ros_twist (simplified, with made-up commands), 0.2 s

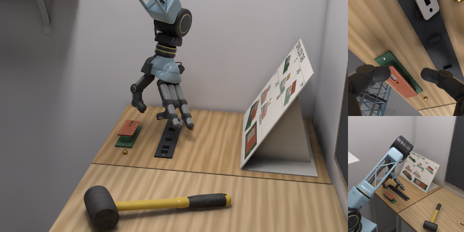R 686 156 54, -21 -7 -98, 59 -80 -7, 49, tips 0 -37 159, 30 122 159, 0 35 161, -30 123 159. Camera 405 -1407 604, 21 92 -33, 98 -20 4

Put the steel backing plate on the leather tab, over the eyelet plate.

twist: {linear: {x: 0.054, y: 0.024, z: -0.002}, angular: {x: -0.13, y: 0.24, z: -0.65}}
gripper: {position: 0.049}
thumb: {thumb_x: 0.000, thumb_y: 0.000, thumb_z: 0.000}
index: {index_x: 0.000, index_y: 0.000, index_z: 0.000}
middle: {middle_x: 0.000, middle_y: 0.000, middle_z: 0.000}
ring: {ring_x: 0.000, ring_y: 0.000, ring_z: 0.000}
